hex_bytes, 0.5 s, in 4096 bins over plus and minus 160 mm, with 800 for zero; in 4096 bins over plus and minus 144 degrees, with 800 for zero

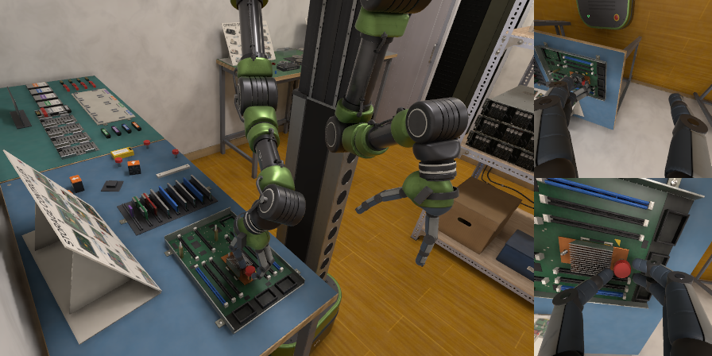R 4 640 539, 2 100 -4, 83 -4 -55, 27, tips 0 -23 145, 12 21 147, -12 21 147. L 287 448 486, -31 95 5, 66 25 -71, 126, tips 0 75 145, 12 -74 147, -12 -74 147. Base. Camera 702, 4 57 82, 100 -7 0

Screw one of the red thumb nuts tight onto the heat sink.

7EF8038268018014A9CAB8008148008007EC8008007EF808800800800800800800000800800800800800800800800800800800800
